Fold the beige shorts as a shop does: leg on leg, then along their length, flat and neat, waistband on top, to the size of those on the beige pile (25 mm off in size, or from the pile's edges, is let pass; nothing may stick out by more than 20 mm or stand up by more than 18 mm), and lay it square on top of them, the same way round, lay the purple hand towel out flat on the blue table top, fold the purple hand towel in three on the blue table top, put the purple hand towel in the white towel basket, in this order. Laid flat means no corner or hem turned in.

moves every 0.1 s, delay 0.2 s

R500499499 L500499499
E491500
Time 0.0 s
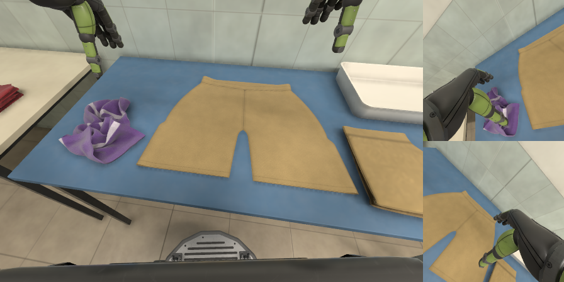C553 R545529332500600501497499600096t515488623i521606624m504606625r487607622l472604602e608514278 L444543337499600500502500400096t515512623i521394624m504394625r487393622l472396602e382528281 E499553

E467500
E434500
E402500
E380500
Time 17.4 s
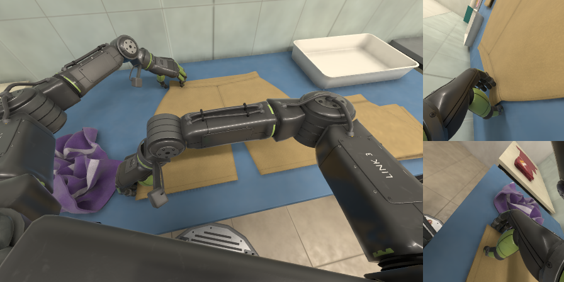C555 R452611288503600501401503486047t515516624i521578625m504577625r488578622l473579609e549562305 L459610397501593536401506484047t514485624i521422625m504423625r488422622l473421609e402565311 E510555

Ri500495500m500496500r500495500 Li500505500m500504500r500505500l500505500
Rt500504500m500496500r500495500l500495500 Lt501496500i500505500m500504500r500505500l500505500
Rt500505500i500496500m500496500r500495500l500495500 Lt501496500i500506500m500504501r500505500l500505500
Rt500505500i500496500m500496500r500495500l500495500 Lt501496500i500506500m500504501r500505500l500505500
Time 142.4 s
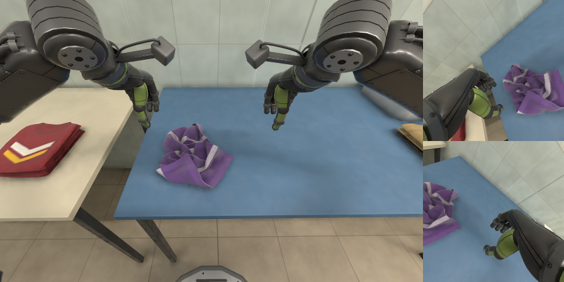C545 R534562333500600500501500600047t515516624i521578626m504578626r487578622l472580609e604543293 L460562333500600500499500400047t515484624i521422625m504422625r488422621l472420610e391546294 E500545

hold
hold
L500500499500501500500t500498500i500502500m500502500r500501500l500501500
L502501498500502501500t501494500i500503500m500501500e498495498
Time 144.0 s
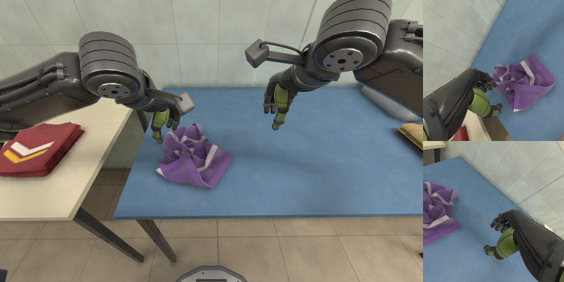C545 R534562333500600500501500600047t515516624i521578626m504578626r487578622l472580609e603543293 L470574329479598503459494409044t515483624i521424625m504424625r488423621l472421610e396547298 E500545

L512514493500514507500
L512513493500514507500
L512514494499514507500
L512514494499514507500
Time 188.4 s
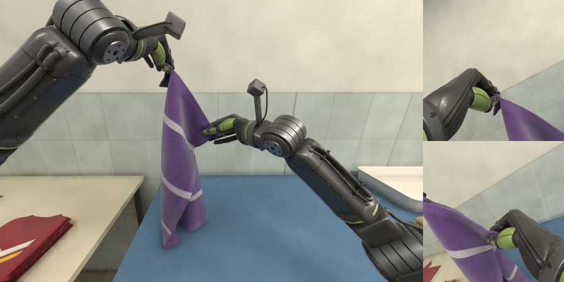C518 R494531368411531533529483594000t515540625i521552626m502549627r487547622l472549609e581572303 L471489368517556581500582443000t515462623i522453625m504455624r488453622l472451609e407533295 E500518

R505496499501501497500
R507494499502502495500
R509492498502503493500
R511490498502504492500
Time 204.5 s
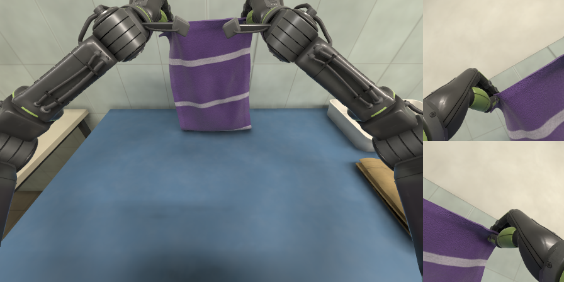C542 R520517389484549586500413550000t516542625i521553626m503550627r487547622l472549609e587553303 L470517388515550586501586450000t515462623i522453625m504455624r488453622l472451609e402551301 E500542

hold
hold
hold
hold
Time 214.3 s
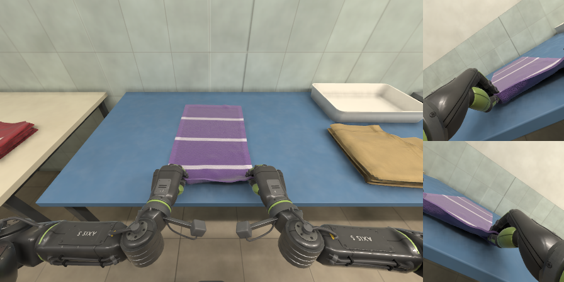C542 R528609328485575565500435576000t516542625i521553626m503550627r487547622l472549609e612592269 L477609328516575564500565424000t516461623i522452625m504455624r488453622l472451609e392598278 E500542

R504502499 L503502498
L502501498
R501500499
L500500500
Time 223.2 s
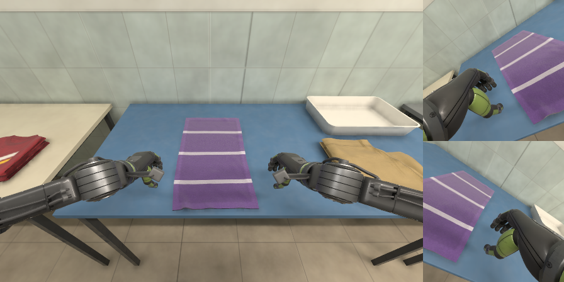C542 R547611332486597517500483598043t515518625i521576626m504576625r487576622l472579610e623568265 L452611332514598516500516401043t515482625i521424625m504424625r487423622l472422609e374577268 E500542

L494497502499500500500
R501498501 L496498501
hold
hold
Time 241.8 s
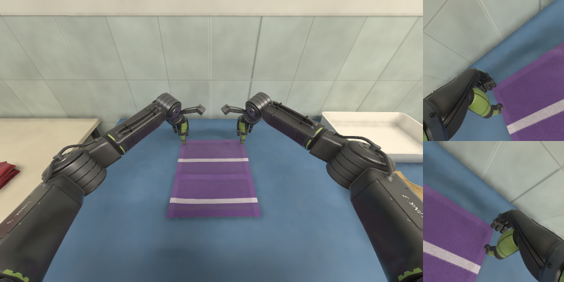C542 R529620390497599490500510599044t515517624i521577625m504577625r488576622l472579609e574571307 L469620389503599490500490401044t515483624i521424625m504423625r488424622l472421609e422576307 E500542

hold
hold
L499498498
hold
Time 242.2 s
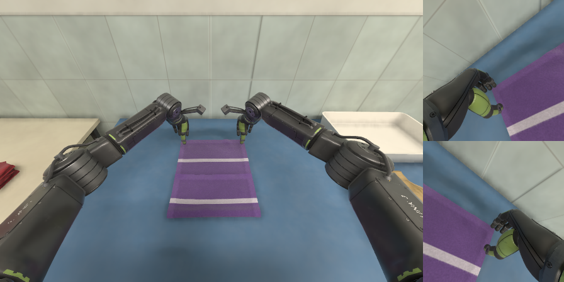C542 R529621390497599489500511599044t515517624i521577625m504577625r488576622l472579609e574571307 L469620389503599490500490401044t515483624i521424625m504423625r488424622l472421609e422576306 E500542

R500500500 L500500500
R499502502501500500500 L500502503501500500500
R498506505502500500500 L500506506502500500500
R498510507503500500500 L499511508503500500500
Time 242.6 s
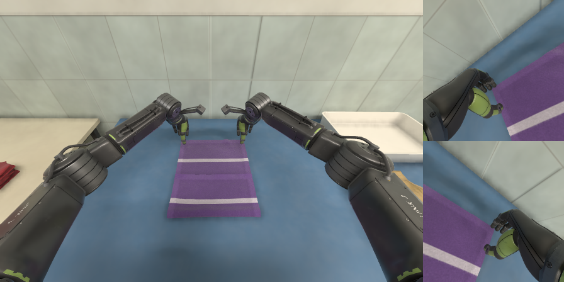C542 R529621391497599490500510599044t515517624i521577625m504577625r488576622l472579609e574571307 L469621390503599490500490400044t515483624i521424625m504423625r488424622l472421609e423577306 E500542

R499514508504500500500 L499514509504500500500
R500516507505500500500 L499516508505501500500
R499516505504500500500 L499516506504501500500
R499514503503500500500 L500515503502500500500
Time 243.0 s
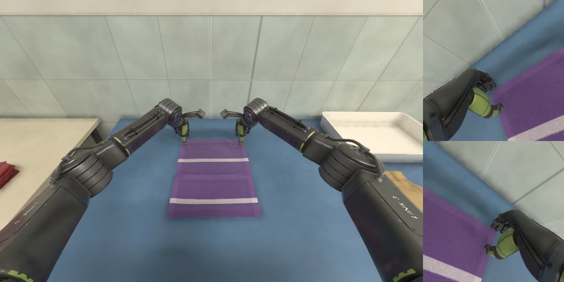C542 R528627395497600495500505600044t515517624i521577625m504577625r488576622l472579609e571574307 L469627394503600495499495400044t515483624i521424625m504423625r488424622l472421609e425579306 E500542

R500511501 L500511501502500500500
R501507500 L500507500
R500504499 L500503499
hold
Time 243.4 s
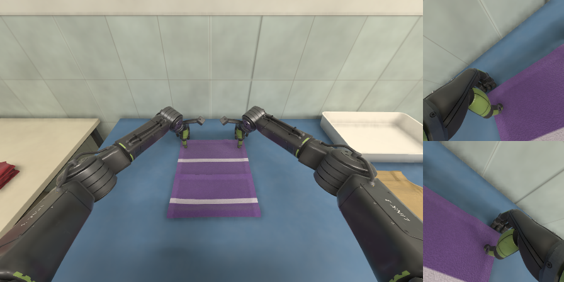C542 R528632396497600498500502600044t515517624i521577625m504576625r488576622l472579609e569577306 L469632396504600498499498400044t515483624i521424625m504424625r488424622l472421609e427582306 E500542

Lt500499500
Rm500500501
hold
Rt500505500i500496500m500496500r500495500l500496500 Lt500495500i500504500m500505500r500505500l500504500
Rm500495500
Ri500496500r500495500l500496500 Li500504500m500505500r500505500l500504500
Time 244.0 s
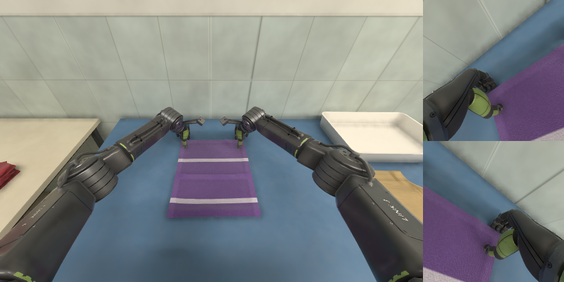C542 R528633397497600498500502600044t515517624i521577625m504576625r488576622l472579609e569577307 L469632396503600498499498400044t515483624i521424625m504424625r488424622l472422609e427582306 E500542

Rt500505500i500496500m500496500r500495500l500496500 Lt501495500i500504500m500505500r500505500l500504500
Rm500496500r500495500l500496500 Li500504500m500505500r500505500l500504500
Rt500505500i500496500m500496500r500495500l500495500 Lt501500500i500504500m500505500r500505500l500505500
Rt500505500i500497500m500496500r500495500l500495500 Li500504500m500505500r500505500l500505500
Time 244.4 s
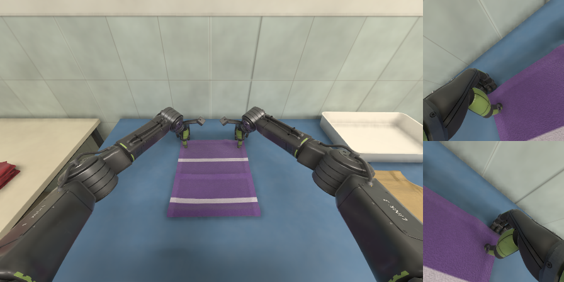C542 R528633397497600498500502600036t515520624i521571625m504570625r488569622l472573609e569577307 L469632396503600498499498400035t515481624i521429625m504431625r488431622l472427609e427582306 E500542

Rt500506500i500497501m500496501r500495500l500495500 Li500504500m500505500r500505500l500505500
Rt500506500i500497501m500496501r500495500l500494500 Li500504500m500505500r500505500l500506500
R501502499501500500500t500507500i500496500m500495500r500495500l500494500 Li500504500m500505500r500505500l500506500
Rt500507500i500493500m500494500r500495500l500494500 Li500504500m500505500r500505500l500506500
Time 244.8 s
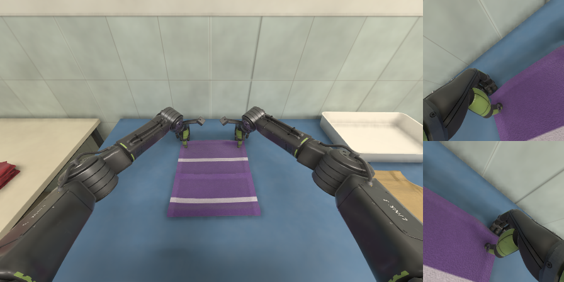C542 R528632397496600498500502600029t515522625i521568626m504565625r488563622l472567609e569577307 L469632397503600498499498400030t515481624i521434625m504437625r488437622l472433609e427582306 E500542

Rt500507500i500493500m500494500r500495500l500494500 Li500505500m500505500r500505500l500506500
Rt500508499i500494500m500495500r500495500l500494500 Li500505500m500506500r500505500l500506500
Rt500508499i500493499m500494499r500495500l501494500 Li500505500m500506500r500505500l500506500
Rt500508499i500493499m500494499r500495500l501494500 Li500505500m500506500r500505500l500506500
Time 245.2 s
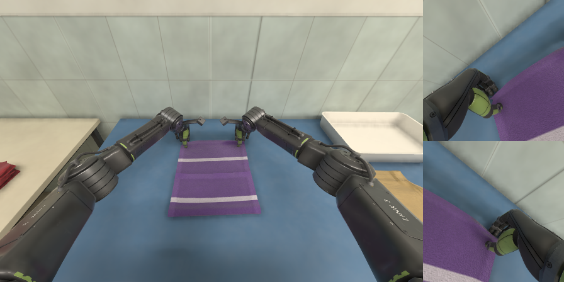C542 R528632397496600498500502600017t515527625i521560626m504558626r488557622l472559610e569577307 L469632397503600498499498400025t515481624i521439625m504442626r488443622l472441609e427582306 E500542

Rt500505500i500494500m500495500r500495500l500494500 Li500505500m500506500r500505500l501506500
Rt500502499i500495500m500495500r500494500l500494500 Li500506500m500506499r500505500l501505500
Ri500493499m500495500 Li500506499r500504500
Ri500492498m500494499 Li500506499
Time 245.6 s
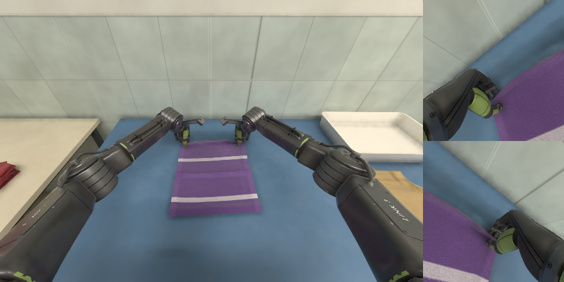C542 R528632397496600499500501600008t515531625i521555626m504553626r488551622l472552610e569577307 L469632397504600498499498400019t515481624i521445626m504450626r488449622l472448610e427582306 E500542

Rt501518496i499491497m500497498 Li500506499m500502500
Rt503534488i498485493m501494496 Lt500495500i500503499m500501500
Rt506546477i498478488m501490493 Lt501479497i500507497m501505498
R501503498i499477488 Lt503464489i499513493m501509495
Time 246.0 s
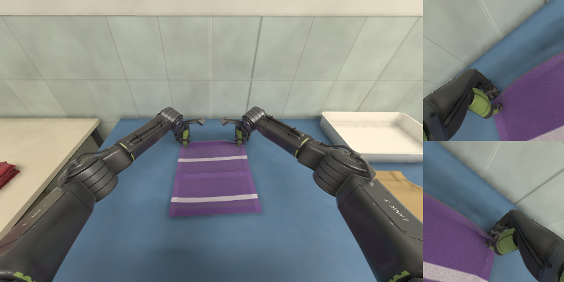C542 R528632397496600499500501600003t515532625i521551626m504549625r488547622l472548610e569577307 L469632396504600498499498400014t515481624i521451625m504452626r488453622l473451610e427582306 E500542

Lt505452480i498518490m501512493
Ri499476488 Lt505462482i498514492
Rm500488493 Li499516491
Rt505540478m500487493 Li498517490
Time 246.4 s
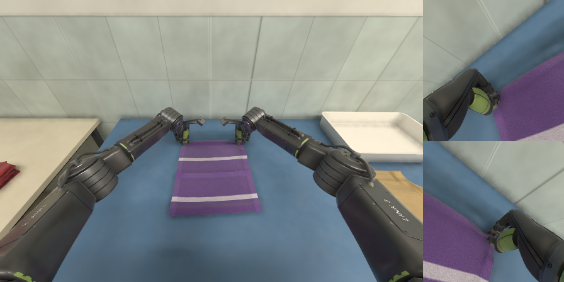C542 R528632397496600499500501600000t515537624i521552626m505550625r488547622l472548610e569577307 L469633396504600498499498400000t513464622i520458623m504456624r488453622l473451610e427582306 E500542

Ri497475487 Lt507468484
Lt507468483
hold
L499501499
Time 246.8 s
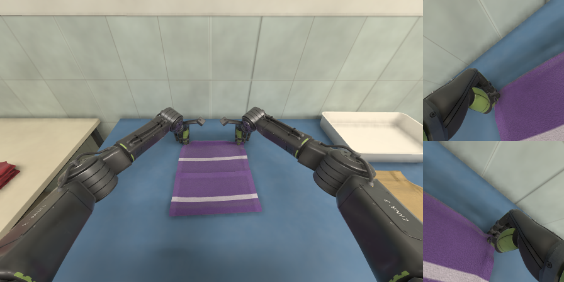C542 R528632397496600499500501600000t515538624i522552626m503550625r488547622l472548610e569577307 L469633396504600498499498400000t513460621i521456623m505456624r488453622l473451610e427582306 E500542

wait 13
L499500499t506472486i498516491m500507495r500498500l499499500
L499499499t504488495i500499499m499493499r499488501l498491501
L499497499t502512502i502478502m499480501r499478501l498478501
L499495500t502524503i502473502m499474502r500475501l500476500
L500493500501499500500i500475501m500481501r501485499l501484499
L501492500t500516502i498478499m500486500r501491499l501492499
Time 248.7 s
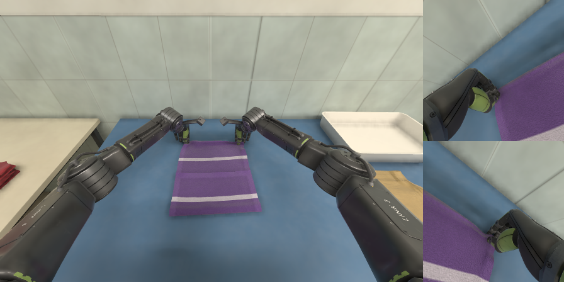C542 R528632397496600499500501600000t515538624i522552626m503550625r488547622l472548610e569577307 L469632396503600498499498400004t515463622i522445625m504443625r487437623l470436611e427581306 E500542

L500492500501500500500i498490499r500496499l501495499
L501491500t500501500i499498500
L501492499501500500500i500503501
L501492499502500500500
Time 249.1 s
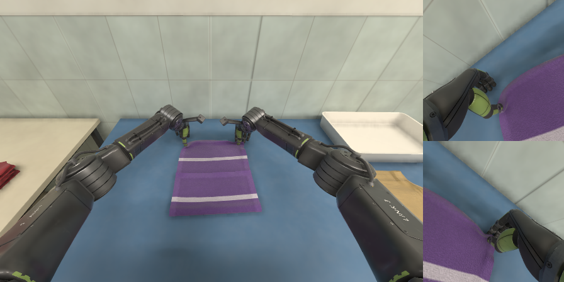C542 R528632397496600499500501600000t515538624i522552626m503550625r488547622l472548610e569577307 L469629397504600500500500400046t515484625i521420625m504425625r488424622l472423609e426580306 E500542

L500493499
L500494499
L500496499
L501497499
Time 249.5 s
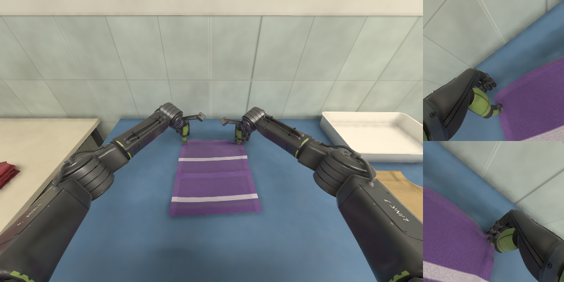C542 R528632397496600499500501600000t515538624i522552626m503550625r488547622l472548610e569577307 L469626397504600501500501400044t515483624i521423626m504424625r487423622l472422609e425580306 E500542

hold
hold
hold
hold
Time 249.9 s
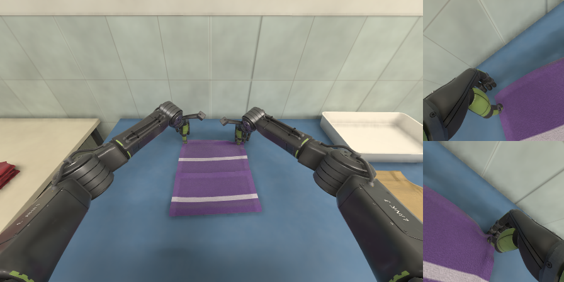C542 R528632397496600499500501600000t515538624i522552626m503550625r488547622l472548610e569577307 L470626397504600501500501400044t515483624i521423626m504424625r487423622l472422609e425580306 E500542

hold
L500499500
hold
L500499500501500500500
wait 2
L501502499
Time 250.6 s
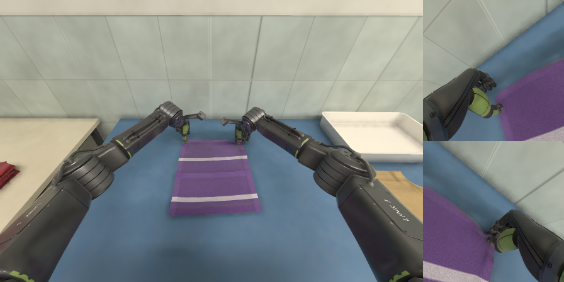C542 R528632397496600499500501600000t515538624i522552626m503550625r488547622l472548610e569577307 L470626397504600502500502400044t515483624i521423626m504424625r487423622l472422609e425580306 E500542

L501505499
L502509499
L502511499
L502512499
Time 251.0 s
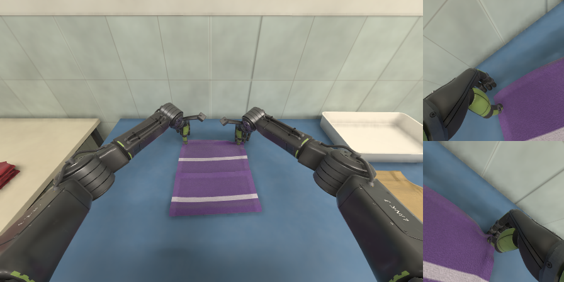C542 R528632397496600499500501600000t515538624i522552626m503550625r488547622l472548610e569577307 L470628397504600502500502400044t515483624i521423626m504424625r487423622l472422609e426581306 E500542

L502510499
L501507499
L501504499499500500500
hold
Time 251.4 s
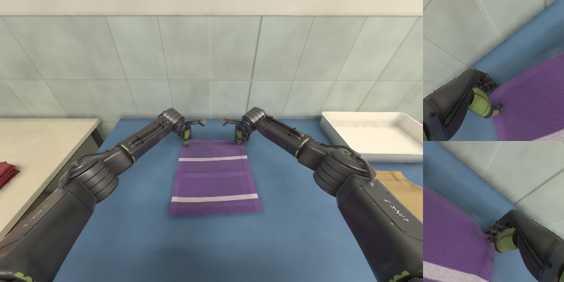C542 R528632397496600499500501600000t515538624i522552626m503550625r488547622l472548610e569577307 L471632397504600502500502400044t514483624i521423626m504424625r487423622l472422609e428582306 E500542

L500504499500500500500
Lt502499500
hold
Lt502495500i500506500m500505500r500505500l500505500
Lt501495500
Li500506500m500505500r500505500l500505500
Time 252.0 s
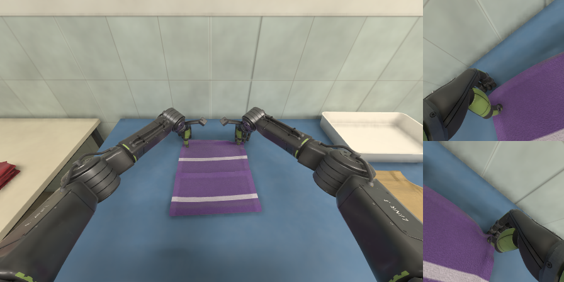C542 R528632397496600499500501600000t515538624i522552626m503550625r488547622l472548610e569577307 L471632398504600501499501400044t514483624i521423626m504424625r487423622l472422609e429582306 E500542

Li500506500m500505500r500506500l500505500
Lt501496500i500506500m500505500l500505500
Li500506500m500505500r500506500l500505500
Lt501500500i500506500m500505500r500506500l500505500
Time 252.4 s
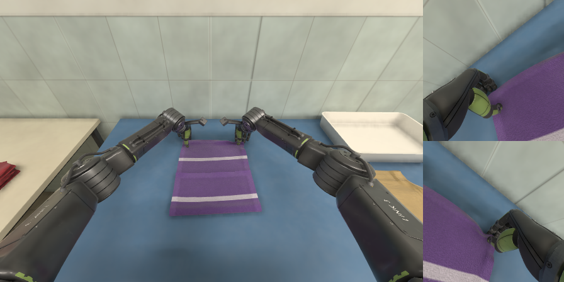C542 R528632397496600499500501600000t515538624i522552626m503550625r488547622l472548610e569577307 L471632398504600501499501400035t514481624i521432626m504431625r487431622l472429609e429582306 E500542

Li500506500m500505500r500506500l500505500
Li500507500m500505500r500506500l500505500
Li500507500m500505500r500506500l500505500
Li500507500m500505500r500506500l500505500
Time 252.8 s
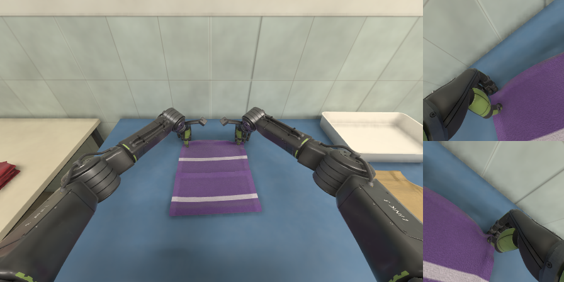C542 R528632397496600499500501600000t515538624i522552626m503550625r488547622l472548610e569577307 L471632398504600501499501400028t514482624i521439626m504437625r487438622l472435609e429582306 E500542

Li500507500m500505500r500506500l500505500
Li500507499m500505500r500506500l500505500
Li500507498m500505500r500506500l501505500
Lm500505500r500506499l501505500
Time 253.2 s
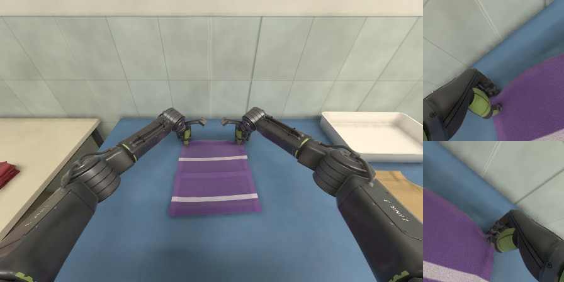C542 R528632397496600499500501600000t515538624i522552626m503550625r488547622l472548610e569577307 L471632398504600501499501400021t514482624i521447626m504443626r487446622l472442609e429582306 E500542

Lm500505500r500505499l500505500
Lm500506500l500505500
Lt502489500i500501500m500502499l500504500
Lt503472494i499510496m500505496
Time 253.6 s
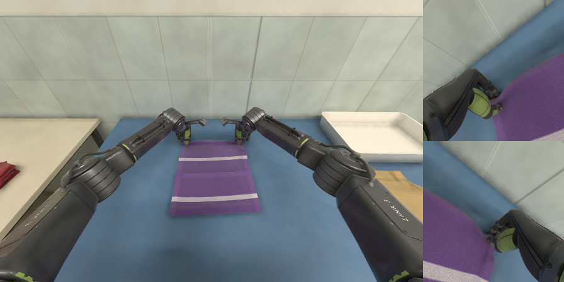C542 R528632397496600499500501600000t515538624i522552626m503550625r488547622l472548610e569577307 L471632398504600501499501400015t514482624i521453624m504450626r487452621l472448609e429582306 E500542

Lt505458486i498518491m501509494
Lt505459481i497521488m501512494
hold
Lt505461482
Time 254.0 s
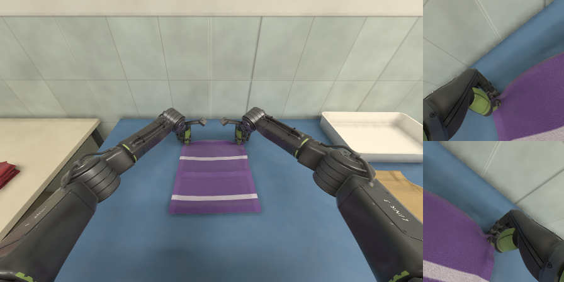C542 R528632397496600499500501600000t515538624i522552626m503550625r488547622l472548610e569577307 L471632398504600501499501400002t514470623i521455624m505452624r487453621l472451609e429582306 E500542

Lm500512494
Lt506461481
Lt506460481
hold
Li497521488
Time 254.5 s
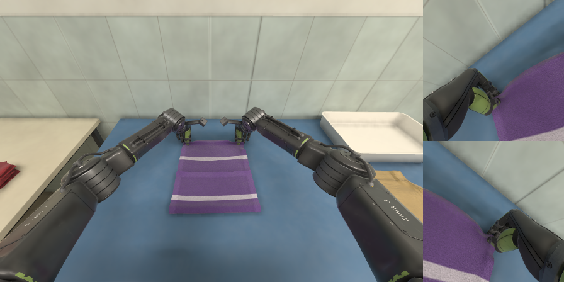C542 R528632397496600499500501600000t515538624i522552626m503550625r488547622l472548610e569577307 L471632398504600501499501400001t515468623i521453625m505452626r487453621l472451609e428582306 E500542

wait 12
R501501499 L500502499
hold
R500500499 L499500499
R500498498 L499499498
L500499498
R500498498t506539478 L500498498
hold
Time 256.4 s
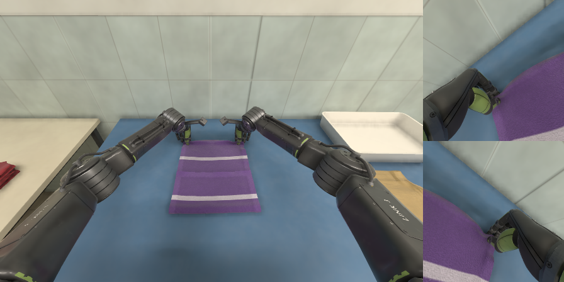C542 R528632396496600498500502600000t515538624i522552626m503550625r488547622l472548610e569577306 L471632397504600501499501400001t515468624i521453625m505452626r487453621l472451609e428582306 E500542

hold
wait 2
R500498499 L499498499
R500496499 L499496498
R500495498501500500500 L500494498501500500500
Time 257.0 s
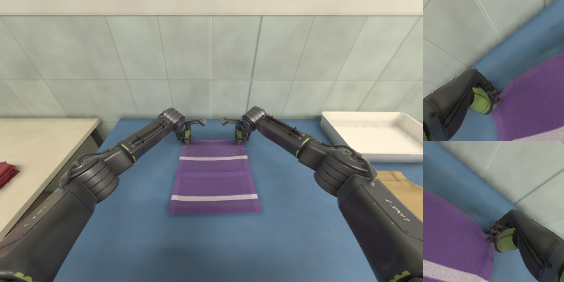C542 R528632396497600498500502600000t515538624i522552626m503550625r488547622l472548610e570577306 L471632397504600501500501400000t515468624i521453625m505452626r487453621l472451609e428582305 E500542

R500494497 L500493498
R501493497502500500500 L500492497
R500491497 L500490496501500500500e495495501
R500490496502500500500 L500489495
